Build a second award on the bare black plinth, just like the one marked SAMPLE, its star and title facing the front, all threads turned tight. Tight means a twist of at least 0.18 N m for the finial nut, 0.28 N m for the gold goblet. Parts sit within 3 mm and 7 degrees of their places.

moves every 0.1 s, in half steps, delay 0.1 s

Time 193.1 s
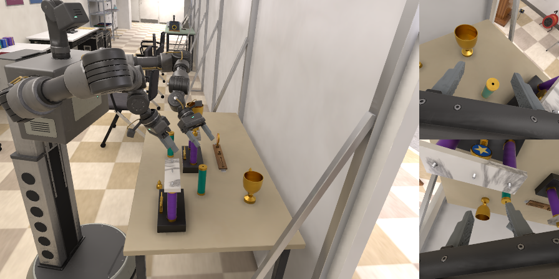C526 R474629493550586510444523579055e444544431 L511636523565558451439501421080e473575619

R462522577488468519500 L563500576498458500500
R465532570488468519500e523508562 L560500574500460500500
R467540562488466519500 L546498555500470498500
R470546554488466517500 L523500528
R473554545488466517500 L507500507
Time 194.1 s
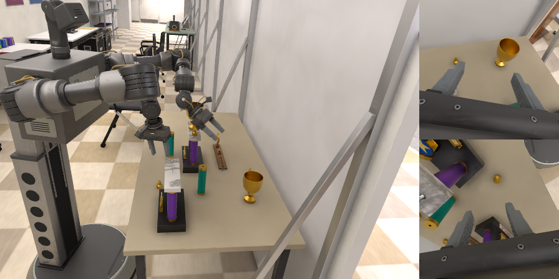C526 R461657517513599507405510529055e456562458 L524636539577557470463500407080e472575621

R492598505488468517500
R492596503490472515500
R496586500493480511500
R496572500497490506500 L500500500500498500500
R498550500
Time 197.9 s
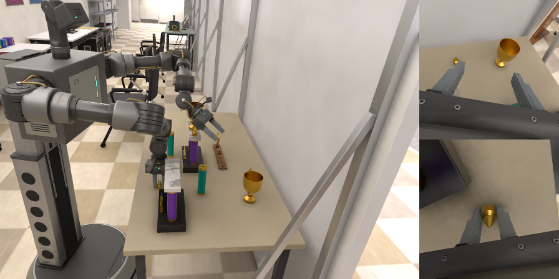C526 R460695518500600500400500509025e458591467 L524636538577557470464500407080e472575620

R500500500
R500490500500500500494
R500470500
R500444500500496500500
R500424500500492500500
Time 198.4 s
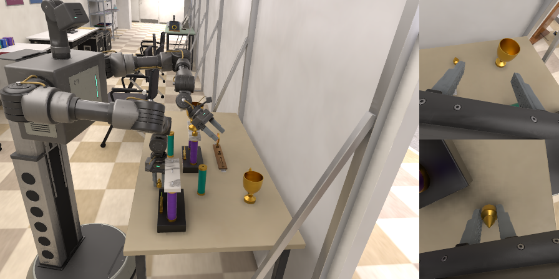C526 R459690518500600500400500508025e459587466 L524636538577557470464500407080e472575620

R500408498500488500500
R500398496500484502500
R502390496500480502500
R501390494498480500500
R503390490498478500500
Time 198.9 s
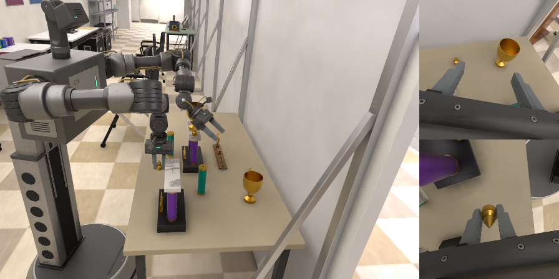C526 R460664517500600500400501493025e457567462 L524636538577557470464500407080e472575620

R506392483500476500500
R511396469500476502500
R517404452500474502500
R523422433500474500500e469434437
R529444416500474500500
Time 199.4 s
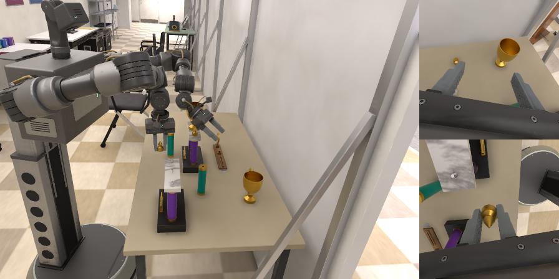C526 R463639507500600501404501472025e451547451 L524636538577557470464500407080e472575620

R532468404498476500500
R535486398498478500500
R537498393500480500500
R539500395500480500500
R537500393500480500500
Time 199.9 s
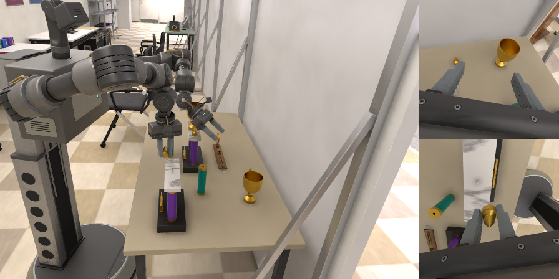C526 R472635482500600501411500453025e444544431 L524636538577557470464500407080e472575620

R537500395498480500500
R532506406498482500500
R526518425500484498500
R517530450500490498500e491514475
R509538475
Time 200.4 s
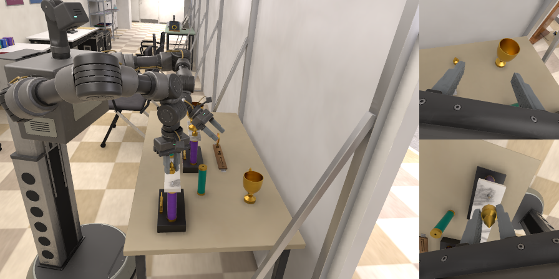C526 R479639460500600501419500441025e439547418 L524636538577557470464500407080e472575620

R503530494
R500516502
R498504502
hold
hold
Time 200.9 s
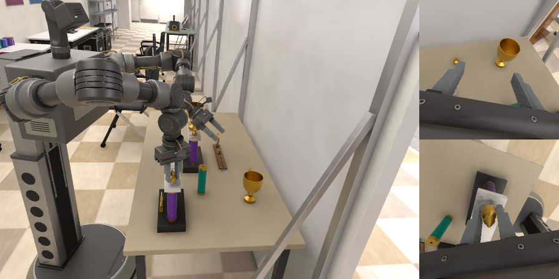C526 R479643460500600500419500441025e440549418 L524636538577557470464500407080e472575620

hold
hold
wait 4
R500502502
R500504502
R500506500
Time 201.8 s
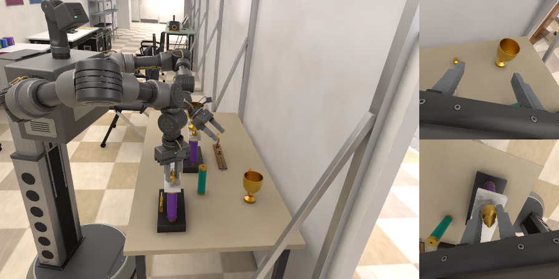C526 R479643460500600500419500441025e440550419 L524636538577557470464500407080e472575620

R500506498
R500506500
R498506500
R498510500
R498512500
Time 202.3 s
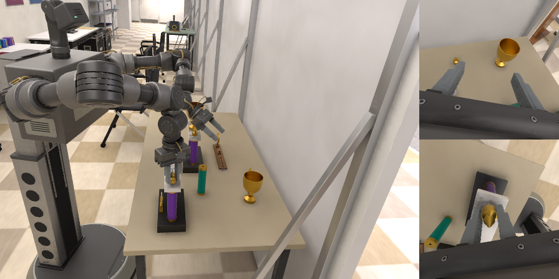C526 R479646460501600500419500441025e440551418 L524636538577557470464500407080e472575620

R500510500
hold
hold
R500500502500544500490
R500500502500588500500
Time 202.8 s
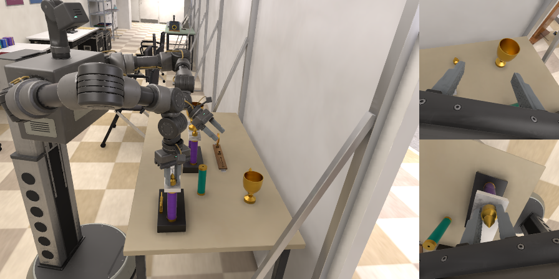C526 R479646460500600500414500449025e441552418 L524636538577557470464500407080e472575620

R500500502500610500500
R500500502500614500500
R500500502500614502500e504514498
R500500502500614502500
R500500502500612502500e501494506
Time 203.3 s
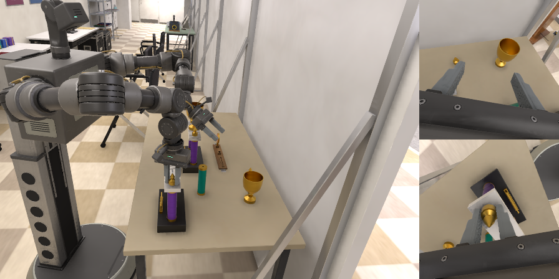C526 R479646460499600500414500552024e442556417 L524636538577557470464500407080e472575620

R500500502500614500500
R500500502498612500500
R500500502500614502500e500498500
R500500502500612500500
R500500502498612500500e502502502
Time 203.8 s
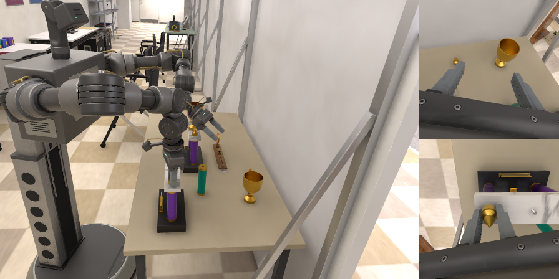C526 R479646460499600500486500599024e442556417 L524636538577557470464500407080e472575620

R500500500500614500500e500500500
R500500500500612500500e498494500
R500500500500612502500
R500500500500614502500e500506498
R500500500500614502500e500494504
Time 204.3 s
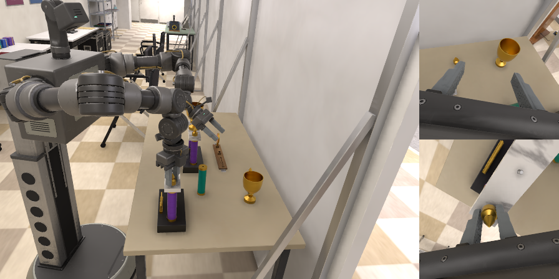C526 R479646460499600501575500566024e441556416 L524636538577557470464500407080e472575620

R500500500498614500500
R500500500498612502500
R500500500500612502500e500502500
R500500500500612502500e498492502
R500500500500614502500
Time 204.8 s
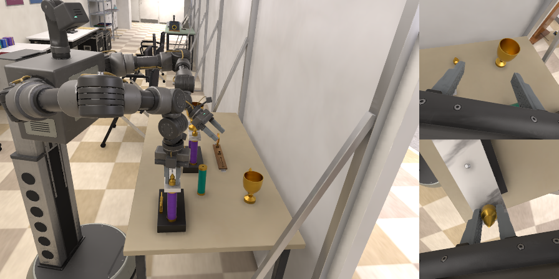C526 R479646460500600501597500475024e441556416 L524636538577557471464500407080e472575620

R500500500500614502500e500506496
R500500500500612502500e500494504
R500500500500612502500
R500500500500614502500e502506500
R500500500500614502500
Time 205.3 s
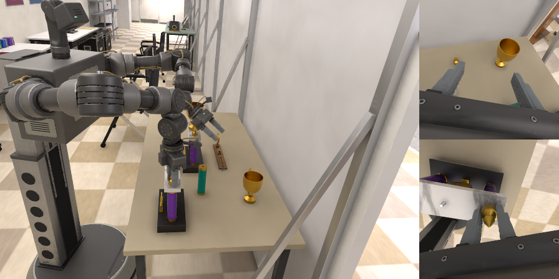C526 R479647460501600501532501405024e441557416 L524636538577557470464500407080e472575620

R500500500500606502500
R500500500500568500500
R500500500500528500500
hold
hold
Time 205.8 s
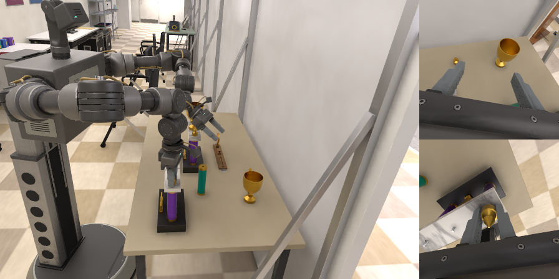C526 R479647460501600500482501402024e441559415 L524636538577557470464500407080e472575620

R500500500500496500516
R500500500500486500500
R500500500500452500500e498488504
R498500500500414500500
R498498500500394500500
